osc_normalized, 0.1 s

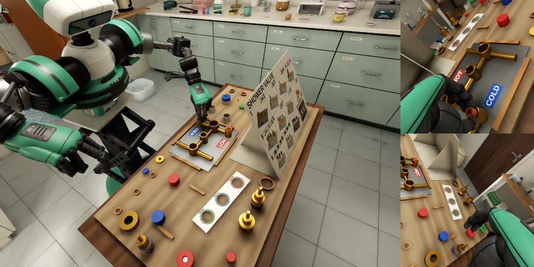R 388 -401 283, 0 0 -100, 94 35 0, 74, tips 15 1 124, 24 89 126, 6 93 125, -10 40 66, -21 39 60. L 467 66 75, 0 0 -100, -70 71 0, 12, tips 15 -33 124, 24 -59 125, 6 -60 125, -10 -42 56, -22 -42 50. Base. Camera 738 -545 604, -30 66 -69, 94 34 -8

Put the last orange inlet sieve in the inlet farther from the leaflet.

[0.076, 0.022, -0.152, 0.001, 0.003, 0.185, -0.13, 0.000, 0.028, -0.001, 0.000, 0.000, 0.000, 0.000, -0.024, 0.000, 0.000, 0.000, 0.000, 0.000, 0.000, 0.000, 0.007, 0.005, 0.037, 0.000, 0.000, 0.000, 0.62, 0.000, 0.015, 0.000, 0.000, -0.022, 0.001, 0.000, -0.019, 0.000, 0.000, 0.000, 0.000, 0.000, 0.000, 0.000, 0.000, 0.000, 0.000]
